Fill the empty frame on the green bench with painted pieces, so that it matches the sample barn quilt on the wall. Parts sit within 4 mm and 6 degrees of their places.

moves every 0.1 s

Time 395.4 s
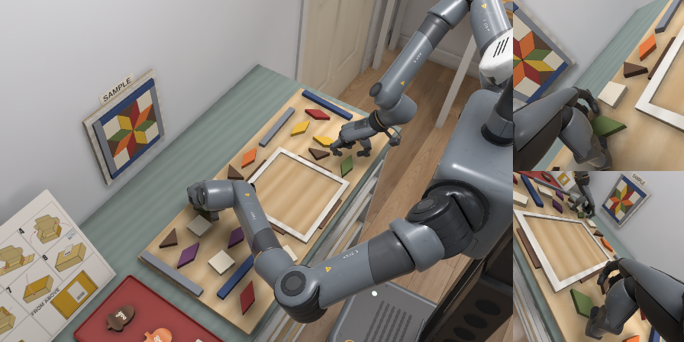C550 R568774495499600502402498518025t517518608i527575609m506544575r487540567e637662533 L465786455500600501552500414028t518484608i527424609m506456575r487459567e521722357

hold
hold
hold
R500493500
R500485500
R501475501
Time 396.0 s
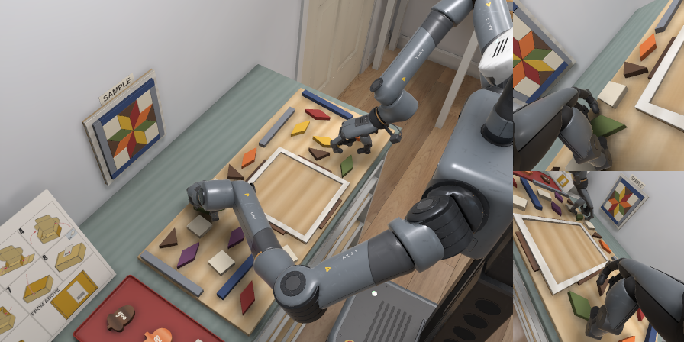C550 R568769495499600502402498518025t517518608i527575609m506544575r487540567e639660533 L465786455500600501552500414028t518484608i527424609m506456575r487459567e521722357

R501468501
R500467500e530493497
R500472500e527499499
R500481500e519501499
R500489500
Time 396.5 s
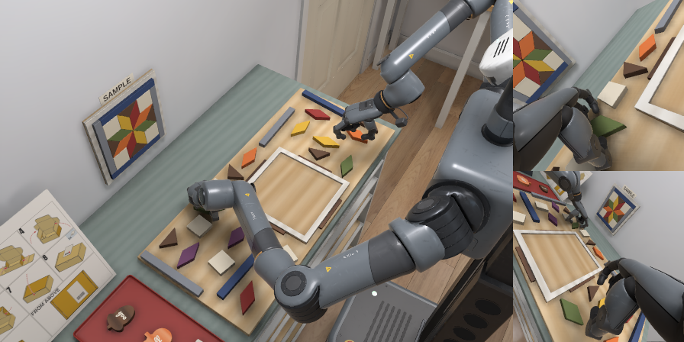C550 R569755495498600501402498518025t517518608i527575609m506544575r487540567e654657531 L465786455500600501551500414028t518484608i527424609m506456575r487459567e521722357

hold
hold
hold
R500500499499501500500
R499499498497502500500
R499498497494504501500
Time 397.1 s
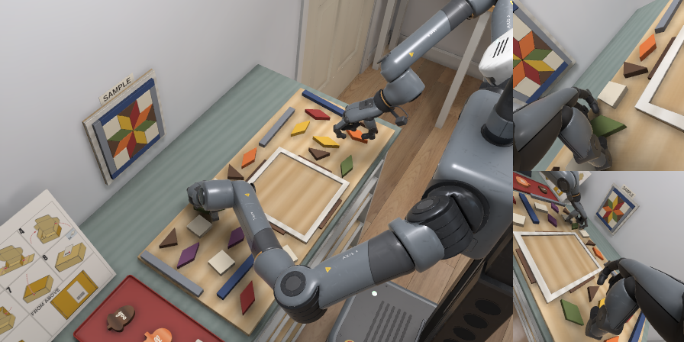C550 R568754495498600499402499519025t517518608i527575609m506544575r487540567e655657531 L465786455500600501552500414028t518484608i527424609m506456575r487459567e521722357

R498497495489506503500e508503501
R497495492484509504500e511503501
R495492490479511505500e514505501
R493488489474514507500e517508501
R490482487469516509500e519510501
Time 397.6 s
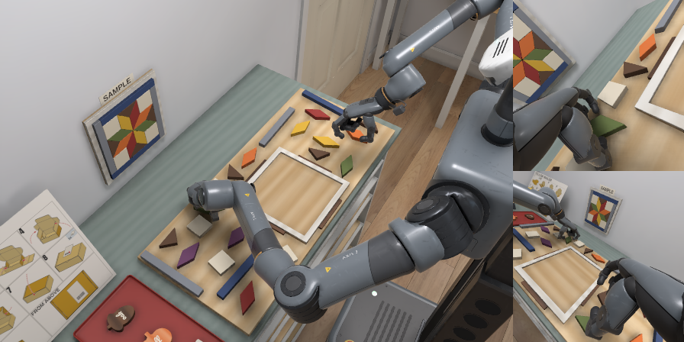C550 R566751489487594469407499537025t517518608i527575609m506544575r487540567e661660532 L465786455500600501552500414028t518484608i527424609m506456575r487459567e521722357

R487475487464518510500e520514501
R484468488459519511500e521518502
R481460492455520513500e521522503
R480453498450520515500e520526504
R481447505446520516500e518529504
